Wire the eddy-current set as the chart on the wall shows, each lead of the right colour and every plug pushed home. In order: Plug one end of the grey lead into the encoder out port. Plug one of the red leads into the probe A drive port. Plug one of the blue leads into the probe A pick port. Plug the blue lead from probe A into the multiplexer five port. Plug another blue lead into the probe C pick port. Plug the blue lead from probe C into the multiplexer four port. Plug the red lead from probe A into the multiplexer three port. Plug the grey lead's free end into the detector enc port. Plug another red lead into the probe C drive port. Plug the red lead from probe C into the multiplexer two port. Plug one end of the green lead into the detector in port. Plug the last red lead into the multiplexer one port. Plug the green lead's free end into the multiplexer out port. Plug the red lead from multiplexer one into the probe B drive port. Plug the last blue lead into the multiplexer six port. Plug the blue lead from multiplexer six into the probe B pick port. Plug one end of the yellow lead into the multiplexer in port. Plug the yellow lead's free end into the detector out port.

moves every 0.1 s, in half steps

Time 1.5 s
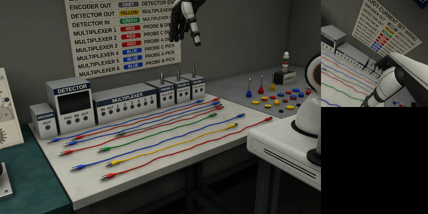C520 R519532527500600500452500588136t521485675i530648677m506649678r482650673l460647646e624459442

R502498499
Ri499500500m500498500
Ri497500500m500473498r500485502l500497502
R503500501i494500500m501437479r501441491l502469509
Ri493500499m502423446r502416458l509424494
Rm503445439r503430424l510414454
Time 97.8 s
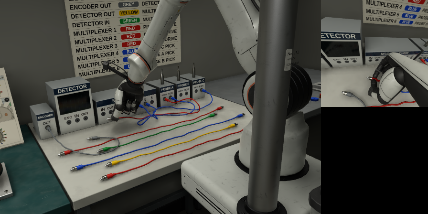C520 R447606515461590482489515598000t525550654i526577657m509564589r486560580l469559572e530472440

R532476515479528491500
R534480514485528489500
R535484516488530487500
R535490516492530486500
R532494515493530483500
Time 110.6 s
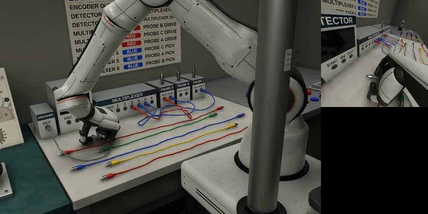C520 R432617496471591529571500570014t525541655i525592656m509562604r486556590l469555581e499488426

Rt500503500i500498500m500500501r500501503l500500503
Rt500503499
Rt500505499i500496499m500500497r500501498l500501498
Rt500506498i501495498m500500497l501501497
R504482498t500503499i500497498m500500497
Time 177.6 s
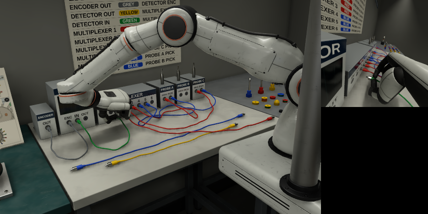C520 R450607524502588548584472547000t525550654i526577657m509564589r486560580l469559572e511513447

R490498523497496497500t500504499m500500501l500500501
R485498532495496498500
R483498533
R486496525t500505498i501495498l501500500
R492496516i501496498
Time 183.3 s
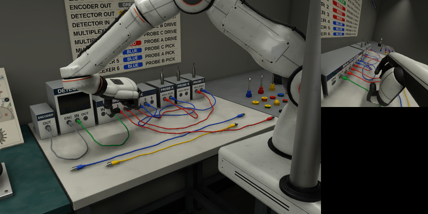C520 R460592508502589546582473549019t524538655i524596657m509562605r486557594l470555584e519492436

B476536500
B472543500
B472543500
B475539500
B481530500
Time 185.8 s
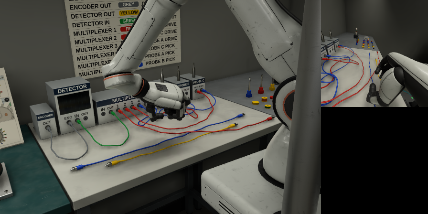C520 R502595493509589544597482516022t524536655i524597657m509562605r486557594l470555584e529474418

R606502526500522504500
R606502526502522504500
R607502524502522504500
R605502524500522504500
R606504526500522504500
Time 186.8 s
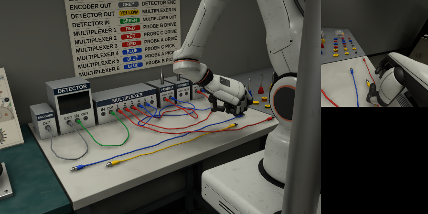C520 R563599509516591539597494474022t524536655i524597657m509562605r486557594l470555584e552468427

R603510525502522504500
R606510526502522504500
R606510528502520504500
R601510526502520504500
R582508521501516502500
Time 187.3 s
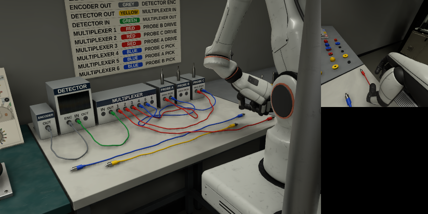C520 R591603516518592536590500456022t524536655i524598657m509562605r486557594l470555584e562470434

R562506516500510500500
R534502510502504499500
hold
hold
hold
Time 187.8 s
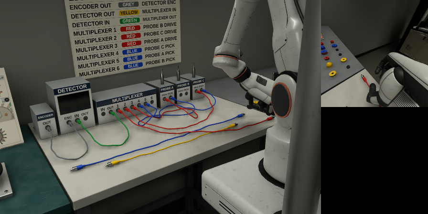C520 R597603517519591536589500454022t524536655i524598657m509562605r486557594l470555584e565471436

hold
hold
hold
R497498499
hold
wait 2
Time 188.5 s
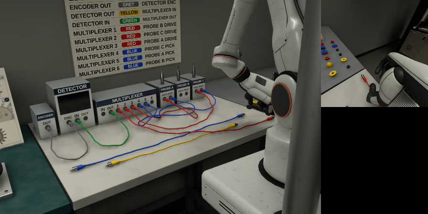C520 R597603518519591536589500454022t524536655i524598657m509562605r486557594l470555584e565471437

R514516514500504500500t501506500i501494500
R527532530500508500500
R530540537500510500500
R526538533500508500500t500501499i500499499m500500499r500500499
R519536520500506500500t499498500i500499500m499500500r499500500
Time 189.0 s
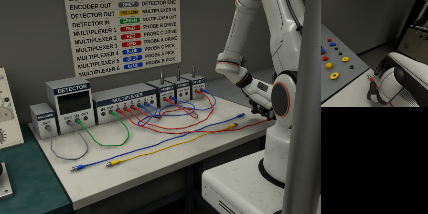C520 R603611525521592534585500448014t525542655i525592657m509562605r486557594l470555584e566478447

R510534509502504499500t499497500i500499500
R503526501t500500499i501496499m500500498r500500498l500500499
R500516500t500502500i500499500m500500501r501500500l500500501
R499506498i499500500r500500501
Ri499502501l500500501
Rt500501501i499502501m500501500
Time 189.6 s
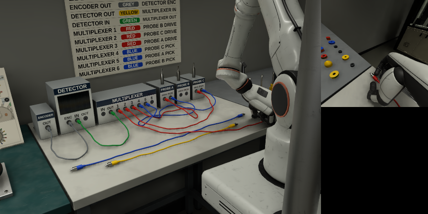C520 R604617527522591535585500447013t525542654i525590656m509562605r486557594l469555585e566482452

hold
Rt500502501i500498501
Rt500505501i501496501
hold
R501504497i500495500
Rt499502500i500495500
Rt499502500i500495500
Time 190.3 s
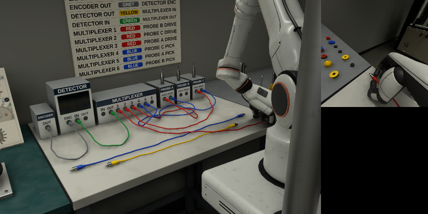C520 R604617526522591535585500447006t526547655i525585656m509562605r486557594l469555585e566482452

Rt499503500i501495500
Rt499503500i500496500
Rt499499500i499500500
Rt499501499i500499499m500500499r500500498l501500498
Rt500503498i501497498m500500495r500500496l501501496
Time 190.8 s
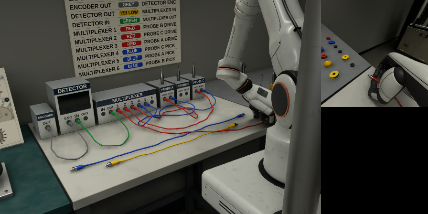C520 R604617527522591535584500446001t525549654i526581656m509562605r486557594l469555585e566482452

Rt500504499i501496498r500500496
Rm500500495r500500496l501501496
Rt500505500i501496499m500500496r500500496l501501496
Ri500496499m500500496r500501496
Rt500505499m500500496r500501496l501501497
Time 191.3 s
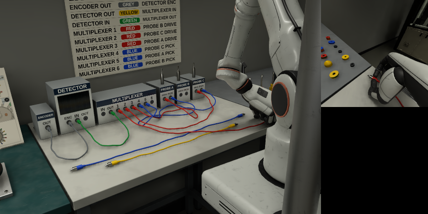C520 R604617527522591535584500446000t525550653i527579656m509562598r486557587l470557579e566482452

Ri501495498m500500496r500501496l500501497
R501498497t500506498i501494498m500500496r500501496l500501497
R501474497498496501500t500508498i501492497m500500496r500501496l500501497
R499446503498492501500t501507498i501494497m500501496l500501497
R490418513501482502500t501506498r499502498
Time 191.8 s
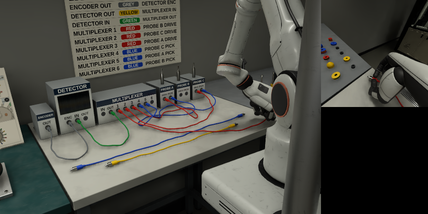C520 R604612527521592535586500449000t525551654i526578656m509562591r486558581l469559573e567479448

R483406522501474502500t501507497i501493497m500502498
R476404531501470502500i501492496m500501499r499502499
R466410540501468502500t501508496r500502499
R449430544499470503500t501509496i501491496
R432448551501470502500i502491496
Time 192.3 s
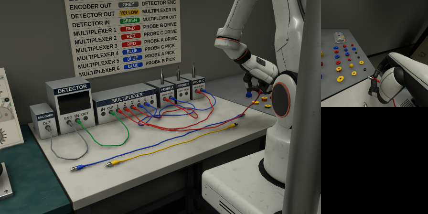C520 R594588537508592538597502475000t525552654i526578656m509564589r486561580l469559572e567469433

R423468555501468502500
R415482556502468504500
R411494553502468504500
R413502551502468504500
R414510550502468504500
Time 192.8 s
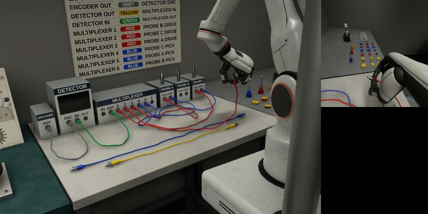C520 R570584552495592538600504505000t525551655i527578657m509564589r486561579l469559572e562471436

R412516549502468506500
R414524543502468506500
R413532540502466504500
R416544532502468504500
R419552529502468506500
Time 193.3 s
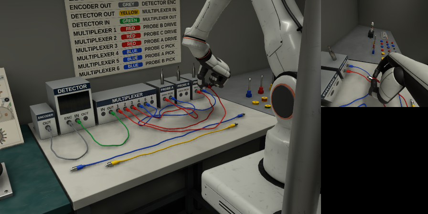C520 R545592564481592534594506535000t525551655i527578657m509564589r486561579l469559572e555477443

R425560528502468506500
R430562530502470506500
R446550533502478504500t502510496
R467534535502484504500
R487518520
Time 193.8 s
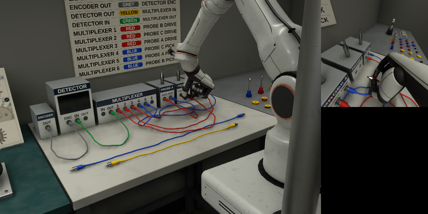C520 R527606573471591528582508556000t525552655i527578657m509564589r486561579l469559572e550487453

R500506506
hold
Rt502506497i500494497
Rt502504498i500496498
R501498497m500500501
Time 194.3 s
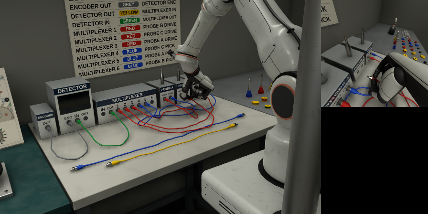C520 R527607574470591529582509557000t525552655i526578657m509564589r486561579l469559572e550487454

hold
Rr500500501
R501498497
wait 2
R491498521497494499500
R482498540495488498500
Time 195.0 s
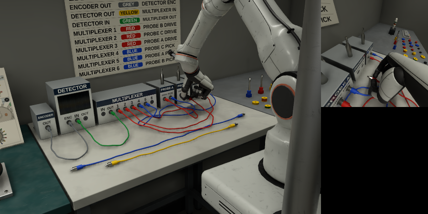C520 R526607575470591528581509558000t526551655i526578657m509564590r486561580l469559572e550488454

R480498541497492497500l501500501
R484498530t501505498r499500499
R486496519t501506497i501495497
R490496513t501507497i501494497l500500499
R495496509t501504498i501496498m500500499
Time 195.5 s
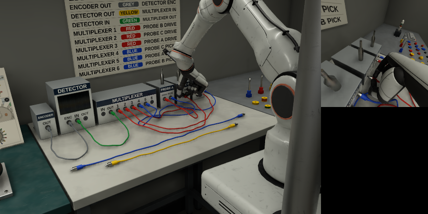C520 R522607583470592525579509561000t526551655i526578657m509564590r485561580l469559573e548494459

R496496506m500499500
Rt502505498
R496498502t502506497i501494497m500500501
Rt502507497m500501500
Rt502508496i501493496
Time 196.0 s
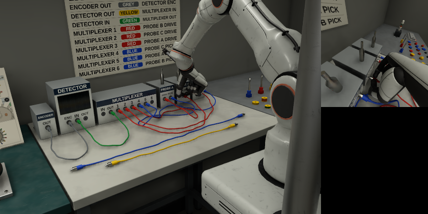C520 R521607584470592525579509560000t525551655i526578657m509563590r485561580l468559572e548495459

Rt502511495i502490495l501500501
R497496503t503517492i503485491m500500501
R494496507t503519491i504483490
R490496508i504482489m500499500
R489496509t504519490m500500499
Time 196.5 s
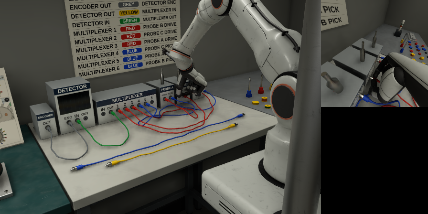C520 R521607584471592525579509560000t525552655i526578657m509564590r485561580l469559573e548496460

R489494511
R487492512
R489492511
R491494510
hold
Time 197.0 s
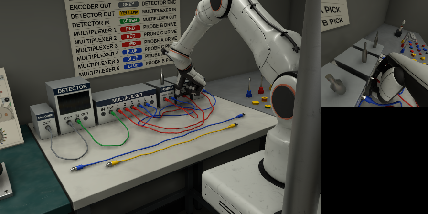C520 R520607586471592525579509560000t524552655i526578657m509564589r485561580l469559573e547497461

hold
R493494505t504514493i503486492l500500499
R494494502t501505498i501495498l500501500
R496494502t500499500i500501500l500500501
R497494499t500498500l501500501
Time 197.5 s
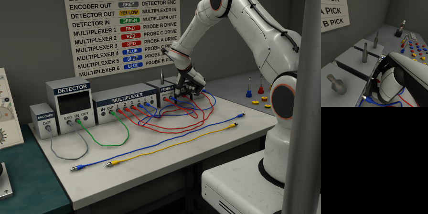C520 R519607586470592525579509561000t523552655i526579657m509564589r485561580l468559573e547497461

R500490496i500502500
R504484490t500497500i499502500
R507468475500496500500t500494500i499507499m500499502r500499502l501499501
R506456457500492500500t500489500i498512499m500499508r500500505l500499502
R486460434500488500500t500488500i498514499m500497511r501497508l501497505
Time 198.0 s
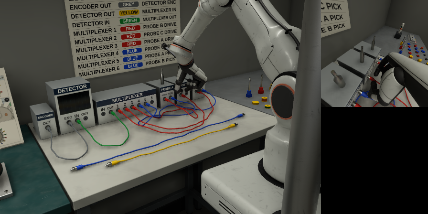C520 R520599579469592525576508564012t524543655i525590656m509563594r485560583l468558574e549490456

R464476415500484500500t500492501i499509500m500498510r500499505l501498508
R448490409502480499500t500497500m500500508
R443496409500478500500r500500503l501499505
R444498410500478500500m500501503l501499503
R443500409500478500500r500500503l501500502
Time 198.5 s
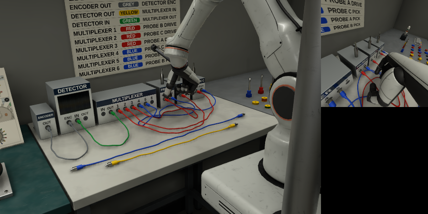C520 R506597555466592521563506577020t523537655i524596656m509562605r486559590l470555583e548477441

R443500409500478500500r500500503l501500502
R442500411498478501500
R442500411499478503500r500499502
R445500412501480502500
R444500410500480500500r500499501
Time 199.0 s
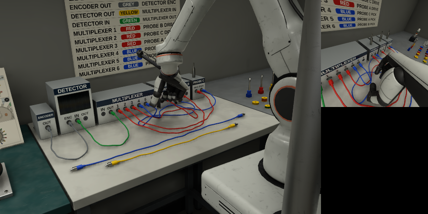C520 R490597530463591515547505588020t524537655i524596656m509562605r486558593l470555585e547470428

R444500410500478500500r500499501
R445502412498478501500
R443500413498478501500
R442502411501478502500
R445504412501478502500
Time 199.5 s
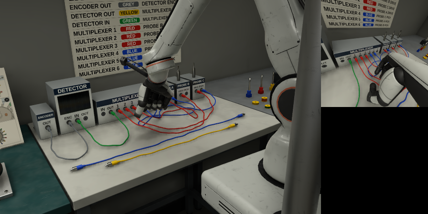C520 R474598505461591509529503596020t524537655i524596656m509562605r486557594l470555585e547466418

R444504410498478501500
R443504413500478500500
R444508415501478502500
R445510412499478503500
R444512415498478501500
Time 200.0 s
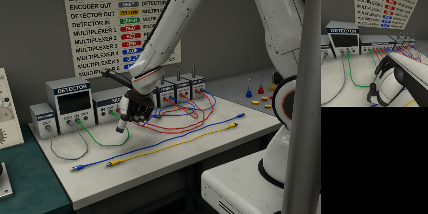C520 R458600480460591502509502600020t524537655i524596656m509562605r486557594l470555585e544465410

R445514417500478500500
R444516415501478502500
R445518412501478502500
R447520416500478500500
R445518419500480500500
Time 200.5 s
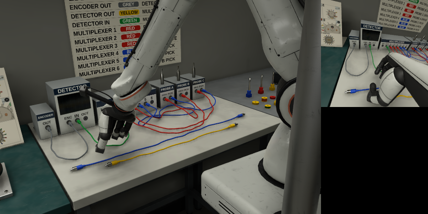C520 R442605456461592496489500599020t524537655i524596656m509562605r486557594l470555585e537467406

R455514432499484503500
R469510450499490503500
R485504474
R495500493498498501500
hold
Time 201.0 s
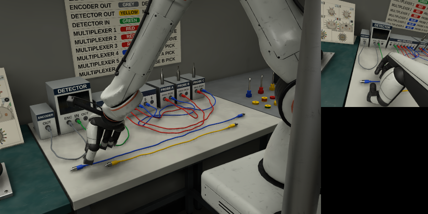C520 R436608447461592493483500599020t524537655i524596656m509562605r486557594l470555585e532469403

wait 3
R503498501
hold
R503498501
hold
hold
R481514495501502502500t501503500i500497500
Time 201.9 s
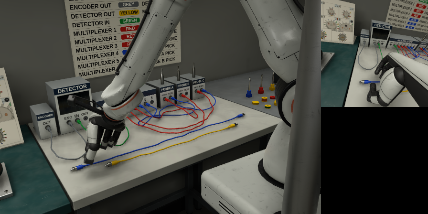C520 R436608447460591493483500599020t524537655i524596656m509562605r486557594l470555585e533469403

R462532492501506502500t501505500i501495500
R469542493
R486536497i500495500
R497524499i500495500
R502516499t500501500i500495500
